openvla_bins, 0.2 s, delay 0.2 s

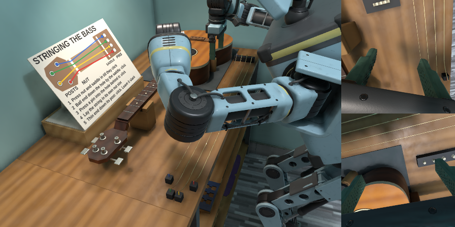R 194 -263 1162, 7 81 58, -40 56 -72, 110. L 11 -60 926, 8 81 59, 65 40 -64, 65. Base. Camera 676, -8 -81 -59

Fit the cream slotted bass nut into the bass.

128 128 128 128 128 128 255 130 129 141 122 72 87 151 128 128 128
